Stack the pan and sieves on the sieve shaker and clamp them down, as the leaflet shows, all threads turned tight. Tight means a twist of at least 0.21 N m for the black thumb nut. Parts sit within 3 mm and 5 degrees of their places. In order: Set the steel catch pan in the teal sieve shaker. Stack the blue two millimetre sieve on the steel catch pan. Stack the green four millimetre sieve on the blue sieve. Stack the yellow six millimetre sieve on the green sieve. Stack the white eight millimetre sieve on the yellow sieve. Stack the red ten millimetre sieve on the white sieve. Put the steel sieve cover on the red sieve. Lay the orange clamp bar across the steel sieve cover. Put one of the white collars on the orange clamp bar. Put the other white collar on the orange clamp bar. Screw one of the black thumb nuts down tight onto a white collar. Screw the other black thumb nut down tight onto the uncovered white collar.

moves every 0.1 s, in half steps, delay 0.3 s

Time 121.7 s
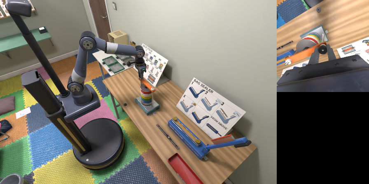C546 R499692479501600500453501588031e422602465

R498500498500388498500
R498500500500390500500
R498500500500390500500
R500498500500388500500
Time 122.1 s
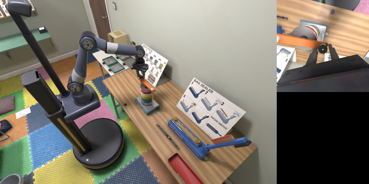C546 R500692479501600500408501538038e422602465

R500498498500388500500
R498500498500388500500
R498500498500388500500
R498498500498390500500
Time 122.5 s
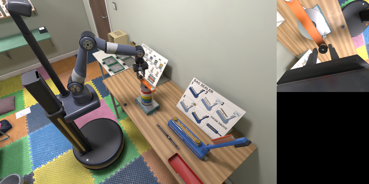C546 R499692479501600500409501458038e422602465

R498498500498390500500
R498498500500388500500
R500498498500388500500
R500500498500388500500
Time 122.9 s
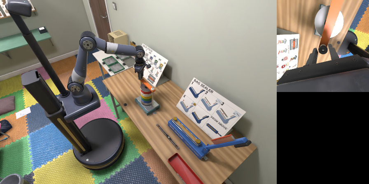C546 R499692479501600500469500405038e422602465

R498500500500390500500
R498498500500390500500
R498498500500390500500
R498500498500390500500
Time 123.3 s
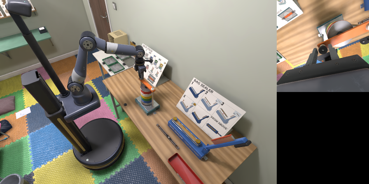C546 R500692479501600500550500413038e422602465

R500500498500388500500
R500498498498390500500
R498498500498388500500
R498498500500388500500
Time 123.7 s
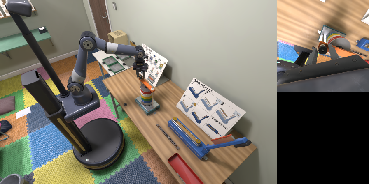C546 R499692479501600501599499488038e422602464

R498498500500388500500
R498500500500390500500
R498500500500394500500
R500498498500412500500
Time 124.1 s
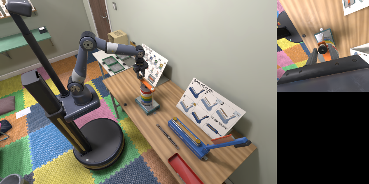C546 R500692479501600500576500565038e422602465

R500498498500440500479
R498500498500488500500
R498500500502536500500
R498498500502576500500
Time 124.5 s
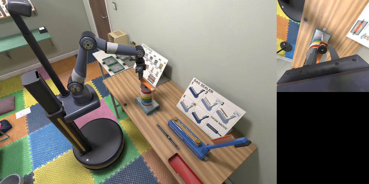C546 R500692479501600500521500598038e422602465

R498498500500600500500
R498498502500608498500
R498498502500610498500
R498498502500612500500
